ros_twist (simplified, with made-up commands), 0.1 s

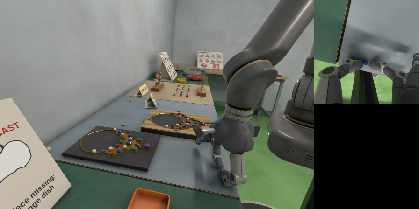R 264 310 808, 5 -7 -100, 60 -79 9, 16, tips 0 -22 158, 30 124 157, 0 17 160, -30 125 157. Base. Camera 217 747 1134, 50 -80 -33, -84 -54 5

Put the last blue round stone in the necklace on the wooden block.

twist: {linear: {x: 0.000, y: 0.000, z: 0.000}, angular: {x: 0.00, y: 0.00, z: 0.00}}
gripper: {position: 0.008}
thumb: {thumb_x: 0.000, thumb_y: 0.019, thumb_z: 0.001}
index: {index_x: 0.000, index_y: 0.000, index_z: 0.000}
middle: {middle_x: 0.000, middle_y: -0.016, middle_z: 0.000}
ring: {ring_x: 0.000, ring_y: 0.000, ring_z: 0.000}
cmd_vel: {linear: {x: 0.000, y: 0.000}, angular: {z: 0.00}}
